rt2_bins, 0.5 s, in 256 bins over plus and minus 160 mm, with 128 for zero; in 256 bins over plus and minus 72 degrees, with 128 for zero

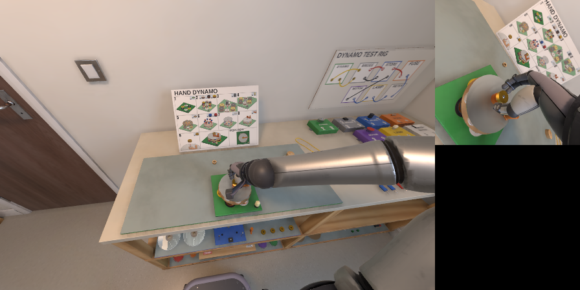R 409 -114 87, 0 0 -100, 98 20 0, 32, tips 13 17 104, 20 62 106, 5 61 105, -8 34 55. Base. Camera 132 -13 544, 72 -9 -69, -13 -99 0

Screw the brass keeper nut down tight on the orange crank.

0 128 128 128 128 128 128 200 128 130 128 128 119 128 128 120 128 128 128 128 128 128 128
